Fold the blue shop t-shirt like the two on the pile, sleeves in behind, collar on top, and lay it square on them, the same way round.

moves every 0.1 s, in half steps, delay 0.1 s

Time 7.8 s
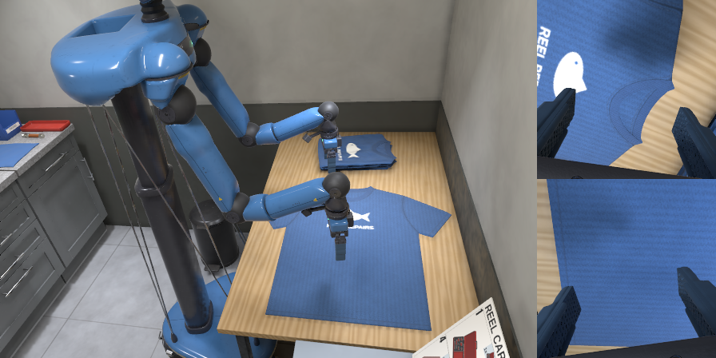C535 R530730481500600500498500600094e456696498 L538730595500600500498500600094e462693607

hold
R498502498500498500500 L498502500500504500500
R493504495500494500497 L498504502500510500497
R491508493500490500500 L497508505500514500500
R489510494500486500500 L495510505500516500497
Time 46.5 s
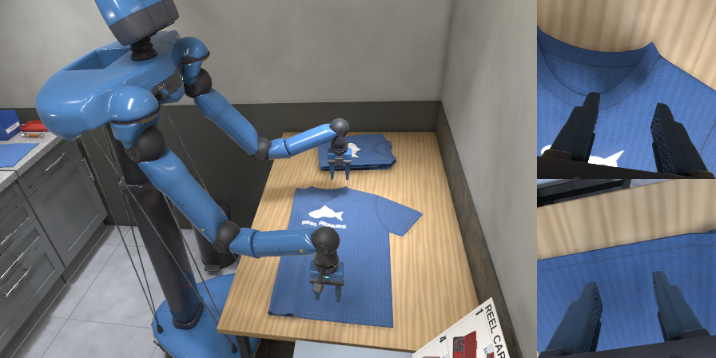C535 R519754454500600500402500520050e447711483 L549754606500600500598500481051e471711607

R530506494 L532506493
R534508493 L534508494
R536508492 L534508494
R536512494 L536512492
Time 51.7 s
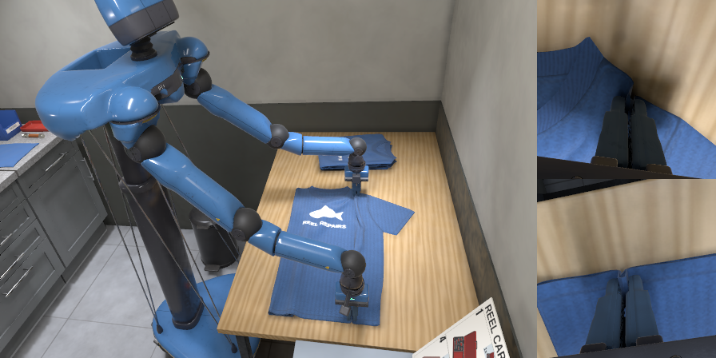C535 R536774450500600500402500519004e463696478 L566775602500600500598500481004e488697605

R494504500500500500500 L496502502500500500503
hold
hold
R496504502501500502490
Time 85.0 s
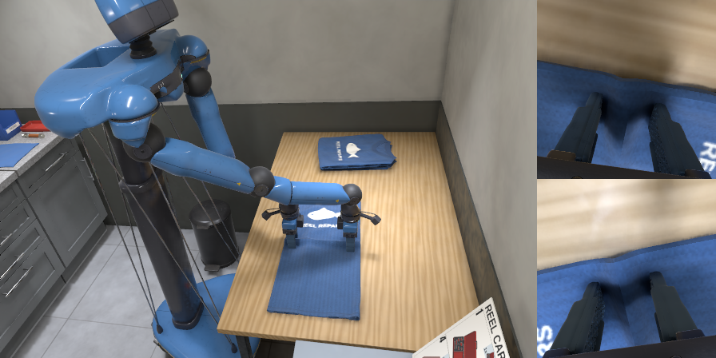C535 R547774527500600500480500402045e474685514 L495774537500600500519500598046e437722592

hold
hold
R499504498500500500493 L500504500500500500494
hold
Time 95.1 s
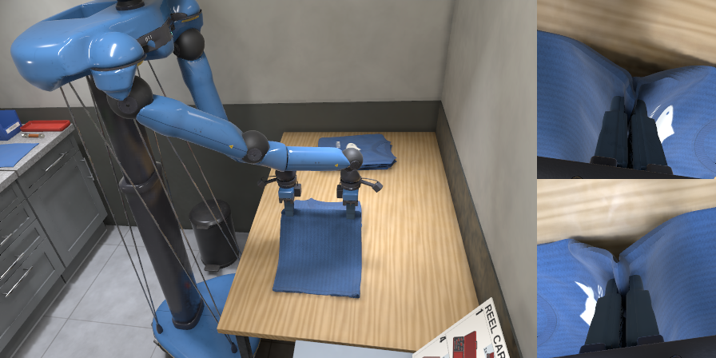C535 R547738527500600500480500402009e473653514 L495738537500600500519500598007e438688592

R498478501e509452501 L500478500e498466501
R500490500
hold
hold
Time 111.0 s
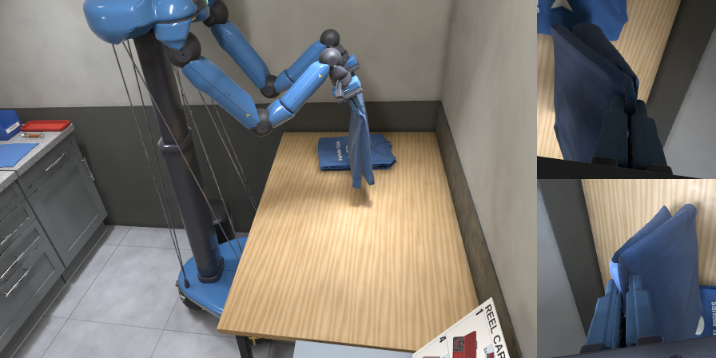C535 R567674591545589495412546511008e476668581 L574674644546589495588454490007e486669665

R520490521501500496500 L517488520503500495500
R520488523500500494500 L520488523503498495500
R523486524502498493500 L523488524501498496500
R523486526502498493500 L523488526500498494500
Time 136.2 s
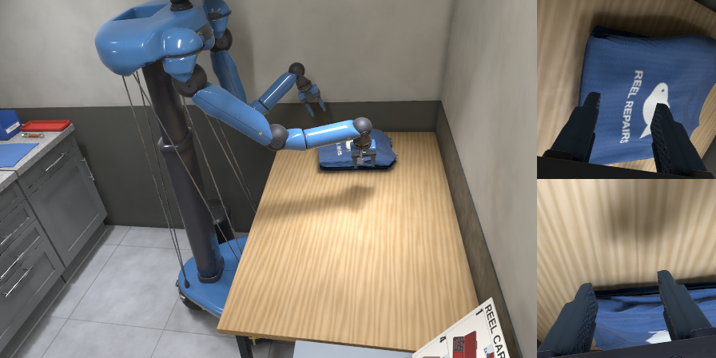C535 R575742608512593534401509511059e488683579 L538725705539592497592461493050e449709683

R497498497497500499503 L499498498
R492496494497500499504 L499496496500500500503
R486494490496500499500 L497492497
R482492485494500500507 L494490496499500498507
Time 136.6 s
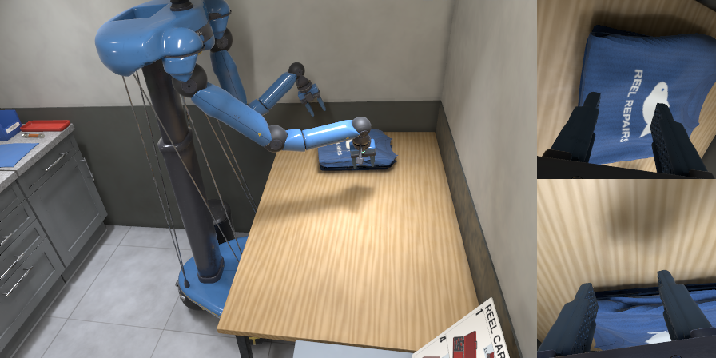C535 R574741607513594532401510511063e487684579 L538725704539592497592461493050e449709683

R479488482494500500500 L494488494
R476486478492500501504 L492488494497500499506
R471484476490500501500 L492486494497500497500
R468482475489500499505 L491484492499500496506
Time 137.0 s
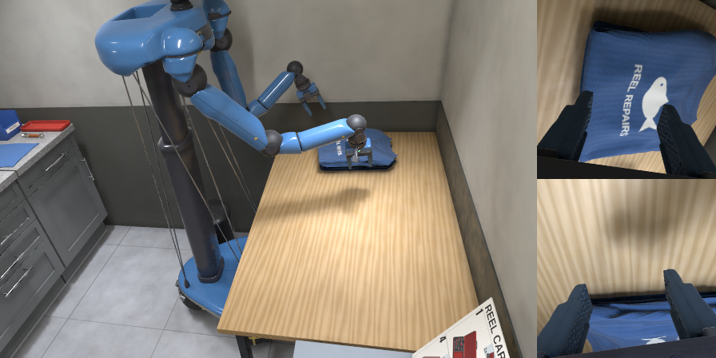C535 R569739603513596526401511510070e482688578 L537722703540591496591460494063e448709682

R467482471489500499500 L491482490499502496500
R464482468487500500504 L489480491497502497506
R462480468485500501500 L489480491
R462478468487500500505 L491480490497500499505
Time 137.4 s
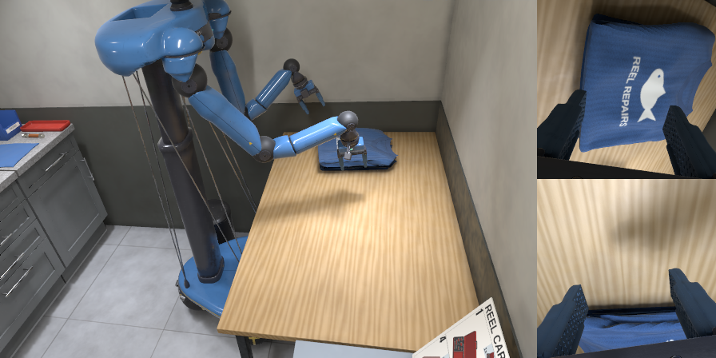C535 R561734596514597518401512509079e476693577 L534718701543590494590457494075e447709682

R464480468487500500500 L491480490497500497500
R464482468487500500504 L491482490499500496506
R465480471487500500500 L489482491499500496500
R468482473487500500503 L489484491497500497504
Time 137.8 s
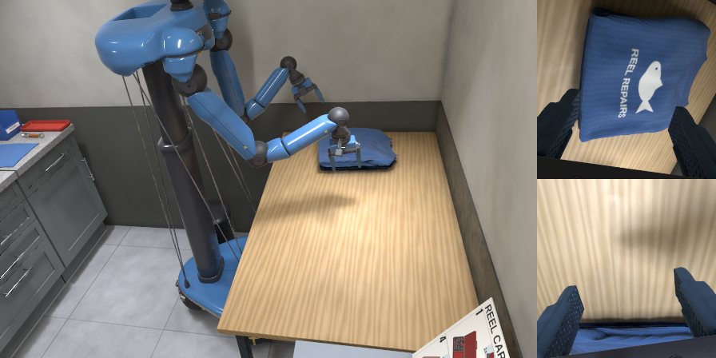C535 R553730589514599508401514508088e470697576 L532714699545589493589455494086e446709682

R471484476489500499500 L491484492
R474484477492500501500 L494486494499500498500
R479488480492500501500 L496488495499502498500
R482490485494500500503 L496490495497502499504
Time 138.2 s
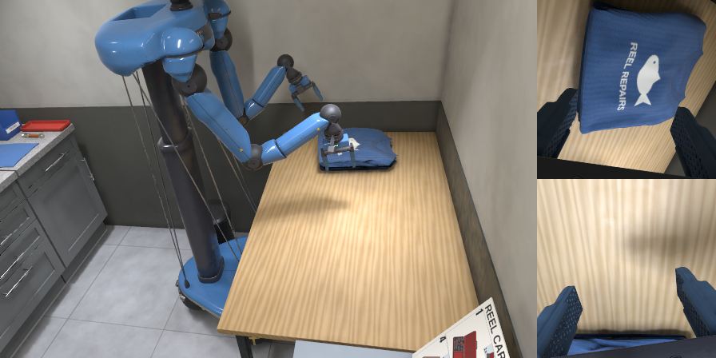C535 R546726584515599501401515507091e465700576 L530710697546588492588453495090e445709681

R488492489496500499500 L497492497
R491496492496500501500 L497496499
R495498497
hold
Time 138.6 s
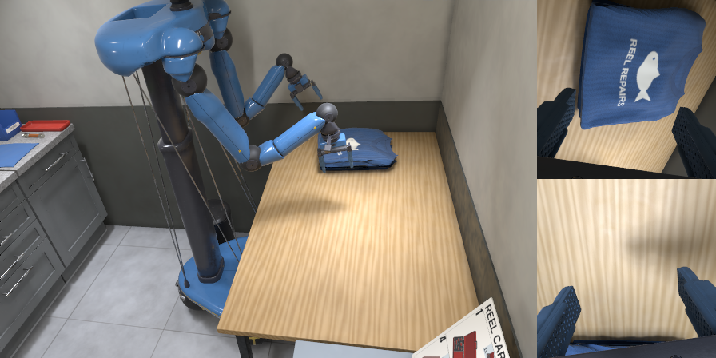C535 R544725582515599497401515507094e463701576 L530709697547588491588453495094e445709681

hold
hold
hold
hold
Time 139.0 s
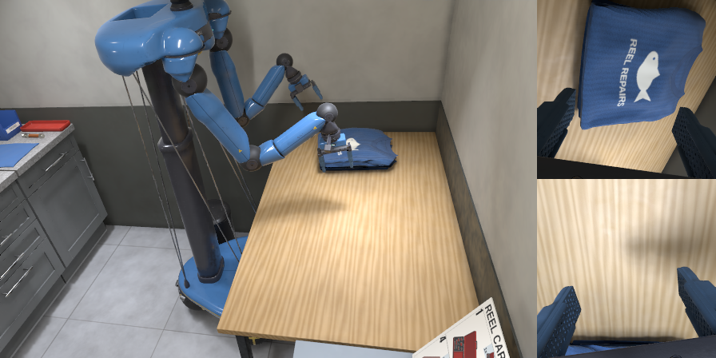C535 R544725582514599497401515507094e463701576 L530709697547588491588453495094e445709681

hold
hold
hold
hold
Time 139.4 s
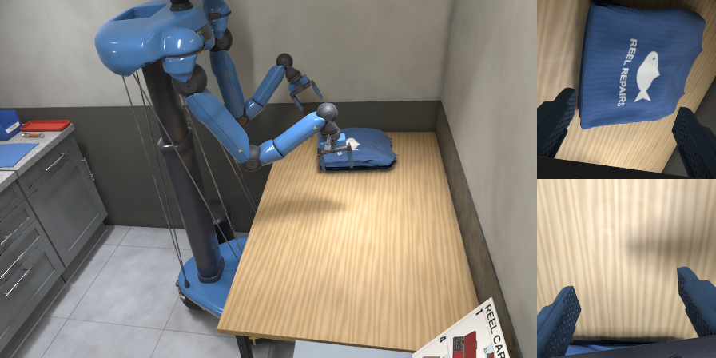C535 R544725582514599497401515507094e463701576 L530709697547588491588453495094e445709681

done
